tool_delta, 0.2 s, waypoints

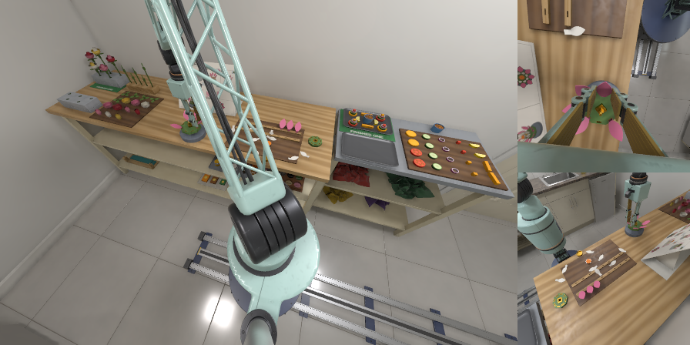R -350 621 808, 0 100 0, -34 0 -94, 37. Base. Camera 745, 0 81 58, 100 0 0

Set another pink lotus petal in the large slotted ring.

R500501504503499499490
